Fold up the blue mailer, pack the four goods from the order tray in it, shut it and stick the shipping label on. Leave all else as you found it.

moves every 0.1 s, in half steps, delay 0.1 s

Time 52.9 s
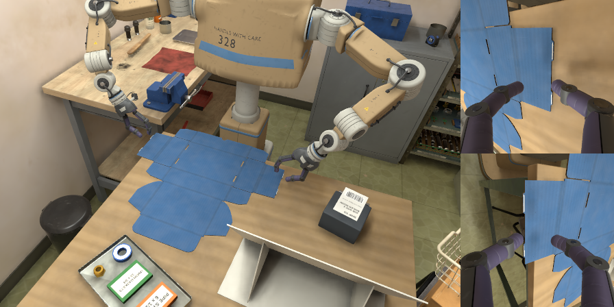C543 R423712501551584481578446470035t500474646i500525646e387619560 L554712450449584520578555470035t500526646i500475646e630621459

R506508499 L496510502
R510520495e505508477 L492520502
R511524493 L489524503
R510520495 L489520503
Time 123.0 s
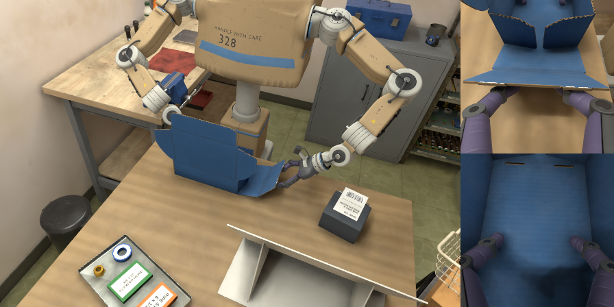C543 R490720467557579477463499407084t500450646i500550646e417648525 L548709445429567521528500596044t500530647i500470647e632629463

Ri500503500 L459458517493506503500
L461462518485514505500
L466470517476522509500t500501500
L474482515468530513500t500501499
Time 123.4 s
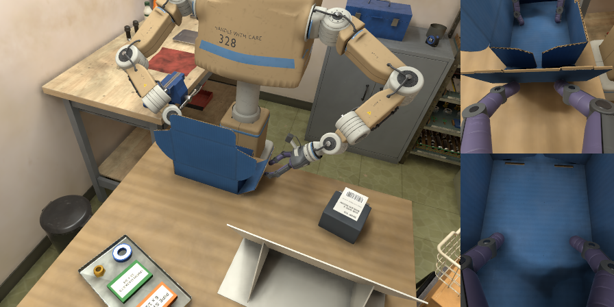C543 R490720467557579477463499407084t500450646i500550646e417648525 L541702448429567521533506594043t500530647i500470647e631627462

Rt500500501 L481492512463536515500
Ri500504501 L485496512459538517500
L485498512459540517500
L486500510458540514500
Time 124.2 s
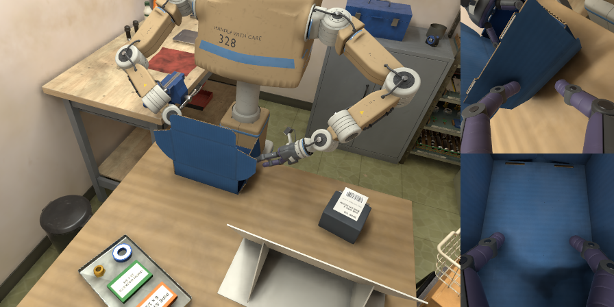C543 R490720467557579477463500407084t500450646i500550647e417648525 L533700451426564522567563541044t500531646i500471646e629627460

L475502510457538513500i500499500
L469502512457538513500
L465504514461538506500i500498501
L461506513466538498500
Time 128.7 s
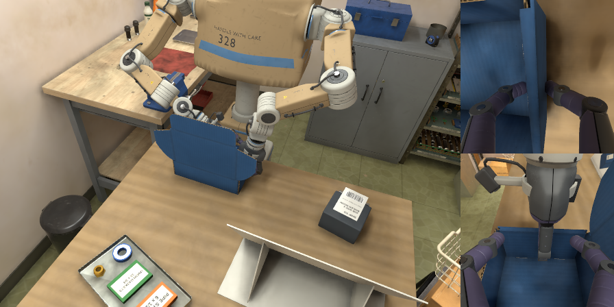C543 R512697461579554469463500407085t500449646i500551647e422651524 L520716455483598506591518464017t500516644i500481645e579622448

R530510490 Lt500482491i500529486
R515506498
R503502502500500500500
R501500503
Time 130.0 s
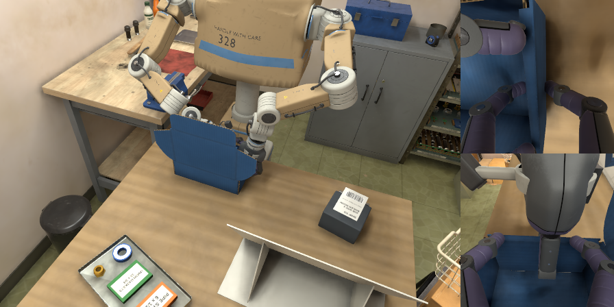C543 R520703458579553469463500407084t500449646i500550646e429654521 L521716455483598507591518464019t500516644i500480645e580622448

R498520503 Li500505499
R498520503 Lt500499499i500505499
Rt500501500 Lt500499500i500505499
Li500505499
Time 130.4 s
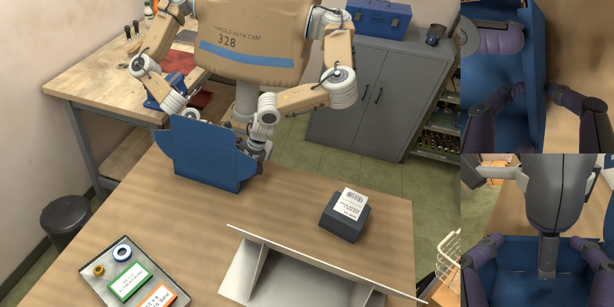C543 R520703458580551468463500407085t500449646i500549646e429654522 L521717455483598507591518463020t500516644i500479646e580622448

L504502500
Lt500500501i500504499
Rt500502500i500501501
Lt500498499i500509498
R498514503 Lt500490496i500519494
R500510504 L506502501t500482491i500530487
R500502504502500504500 L507502500t500481491i500532486
R500496504t500503500 Lt500481491i500533485
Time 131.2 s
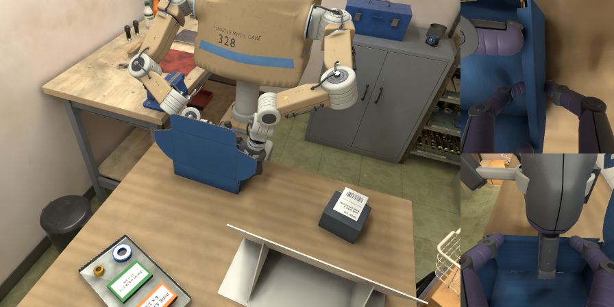C543 R520703458579552468463500407084t500449646i500550647e429654522 L521717455483598507591518463018t500514644i500480645e580622448

R501490503t500501500i500501501 L507500500
R502486501 L507500500
R502488501t500499500i500499500
Ri500499499
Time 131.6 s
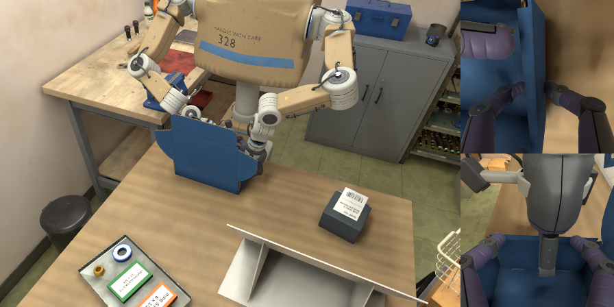C543 R520702458579553469463500407084t500451646i500551648e429654521 L521717454483598507591518463017t500514644i500480645e580622448

R501496503t500499500
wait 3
R501504503 Lt500487494i500524491
R500510504 Lt500490496i500519494
R498516503 Lt500493497i500515496
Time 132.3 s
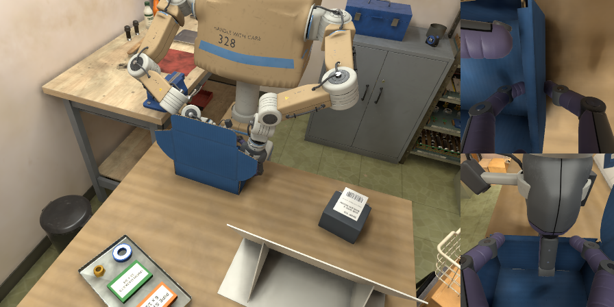C543 R520701458579553469463500407084t500450646i500550647e429654521 L521717454483598507591518463017t500514644i500480645e581622448

R498518503 Lt500495498i500512497
R498514503 Lt500496499i500510498
R500510504 Lt500497499i500508498
Li500507499
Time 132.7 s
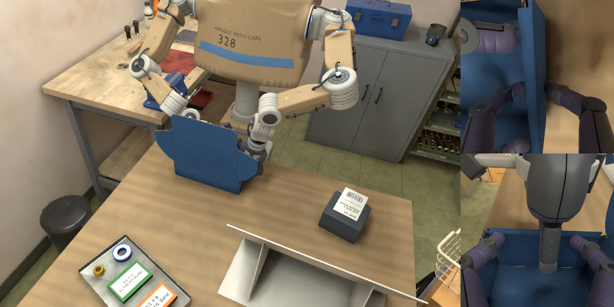C543 R519705458579553469463500407084t500450646i500550646e429655522 L521717454483598506591518464019t500515644i500480646e581622448

L503502502t500497499
Li500506499
Lt500498499
Li500506499
Ri500499501 Li500505499
R502498501
R496492502
R492484505
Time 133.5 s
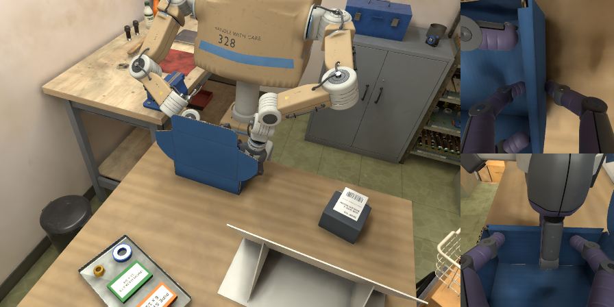C543 R519706459579553468463500407084t500450646i500550646e429655523 L522717454483598506591518464020t500516645i500479646e581622448

R495474504 Lt500498500
R501468503
R507470500i500500499e497484486
R513480498
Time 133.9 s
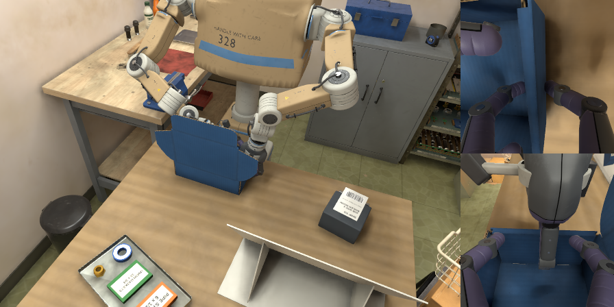C543 R518703459579553469463500407083t500450646i500550647e427654523 L522717454483598506591518464020t500516645i500479646e581622448

R513488498
hold
hold
hold
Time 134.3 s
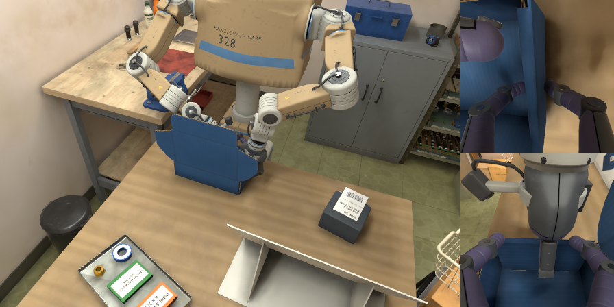C543 R520699458579553469463500407083t500450646i500550646e428652521 L522717454483598506591518464020t500516645i500479646e581622448

hold
hold
R498498503
hold
R501498503
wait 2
R502500501 L503502502t500496499i500509498
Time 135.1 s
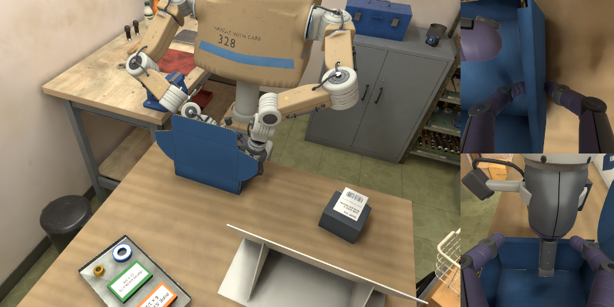C543 R520699458579553469463500407083t500450646i500550646e428652521 L522717454483598506591518464020t500516645i500479646e581622448

R503502502 L506502501t500489495i500520493
R504504500 Lt500482491i500531486
R506504499 L506502501t500481490i500534484
R504504500 L507500500t500481491
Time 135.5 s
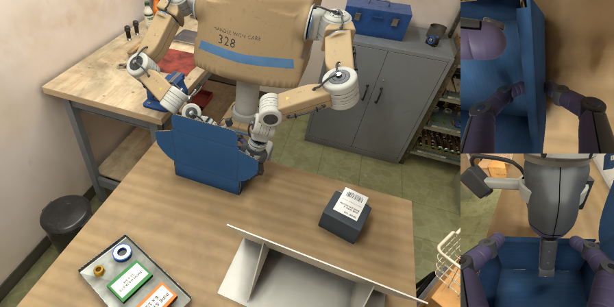C543 R520700458579553469463500407083t500450646i500550646e428653521 L522717454483598506591518464018t500514644i500480646e581622447

R504504500
hold
hold
hold
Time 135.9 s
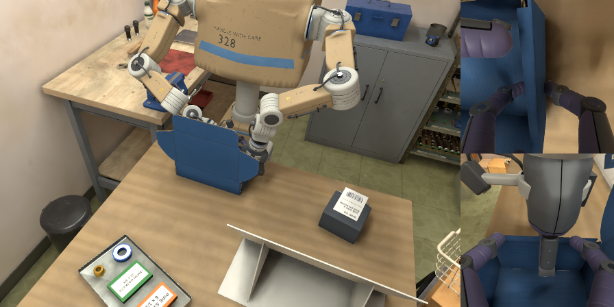C543 R521701458579553469463500407083t500450646i500550646e429653521 L522717454483598507591518464017t500514644i500480646e581622447

R490492505 Lt500482491i500531486
R479490508501500503500
R470502510501500506500
R467520508503498507500
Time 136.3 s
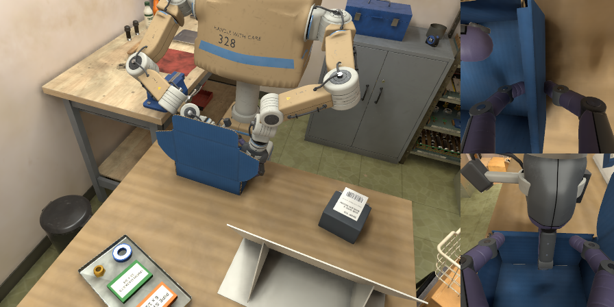C543 R518700458578554469463500407083t500450646i500550646e427653521 L522717454483598507591518464017t500514644i500480646e581622447

R476540504505498508500
R486552500503500507500 Lt500483492
R494556499502500508500
R496554500 Li500530487
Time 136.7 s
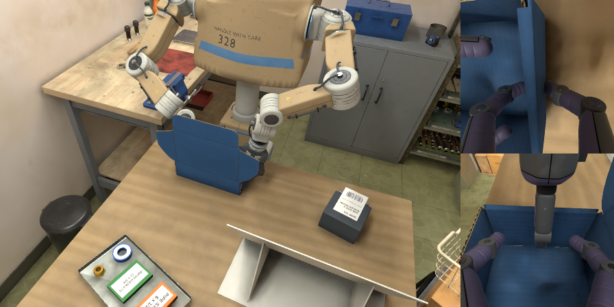C543 R513710459575559471464500407083t500450646i500550646e427653522 L522717454483598507591518464017t500514644i500480646e581622447

R502542501501500506500
R504530500
R507514500
R507502500
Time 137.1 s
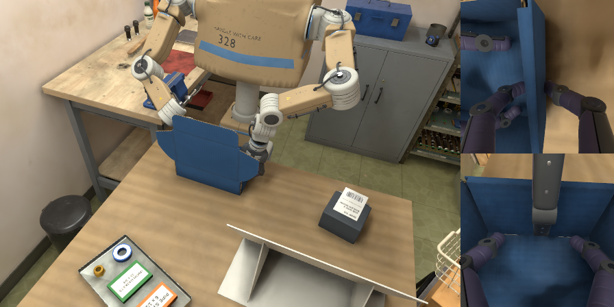C543 R513719458574561472464500407083t500450646i500550646e432655521 L522717454483598506591518464017t500514644i500480646e581622447

R510494499
R511494497
R511494497
R510494499
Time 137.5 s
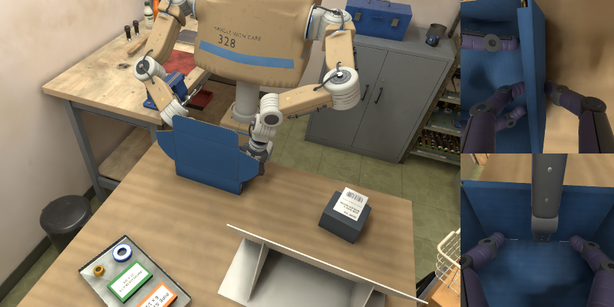C543 R515719457574561471464500407083t500450646i500550646e433655520 L523717454483598506591518464017t500515644i500480646e581622447

R510494499
R510494499500500500500i500500501
hold
hold
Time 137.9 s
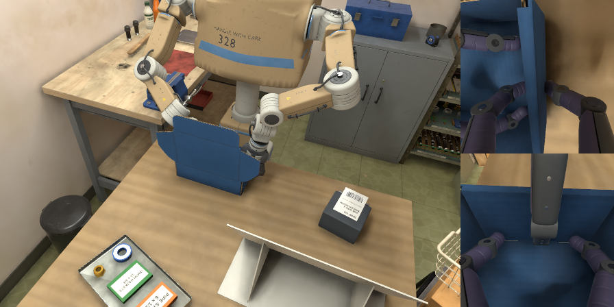C543 R516718457573562471463500407084t500450646i500550646e434655520 L523717453484598506591518464016t500515644i500483645e582621447

Li500526488
Ri500501500
hold
R501494503
R497486505e490490496
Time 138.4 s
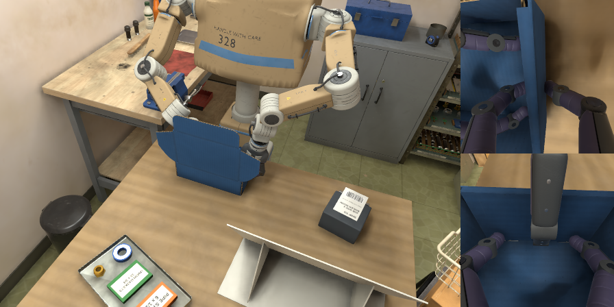C543 R516718457573562471463500407084t500450646i500550647e435655520 L523717453484598506592518464015t500515644i500483645e582621447

R495472508498500499500e479488499
R493456512498500496500
R493442512497500493500
R496438510498500492500
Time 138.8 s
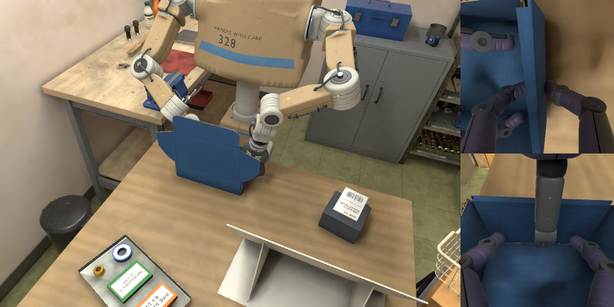C543 R516713458574560470463500407084t500450646i500550647e430654520 L523717453484598506591518464015t500515644i500483645e582622447

R506442506496498491500
R521452501496498491500 L500502504500498500500
R525466497498500492500
R523484498499500494500 L501500503500500500500
